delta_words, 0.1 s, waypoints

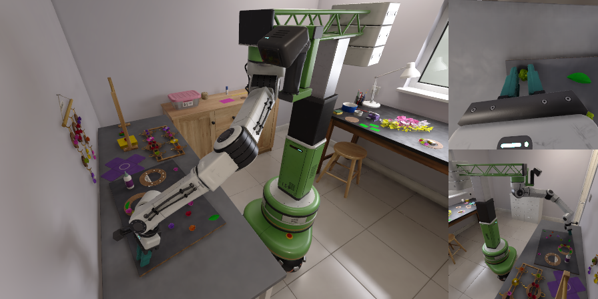R -295 698 376, -26 93 -25, -68 0 73, 21. Base. Camera 727, -1 55 84, 100 2 0

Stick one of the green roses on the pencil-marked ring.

R up 12 away 2 tipaway 0 close 1 B501500500
